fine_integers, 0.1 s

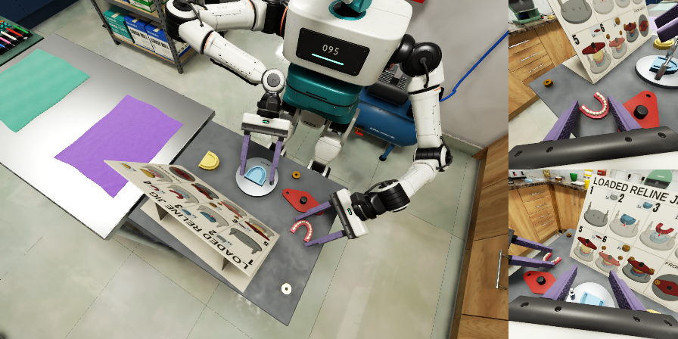R 531 -42 122, 76 20 -62, 26 -97 0, 76. L 590 154 19, 53 -59 -62, -74 -67 0, 69. Base. Camera 796 86 736, -40 -21 -89, -46 89 0
53075,-4217,12245,-27056,-3515,-13161,7637,59036,15356,1862,23221,-10333,11332,6916,0,0,0

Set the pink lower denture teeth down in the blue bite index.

53151,-4307,12402,-27053,-3116,-12968,7637,59036,15357,2212,23225,-10320,11325,5916,7,-1,-2
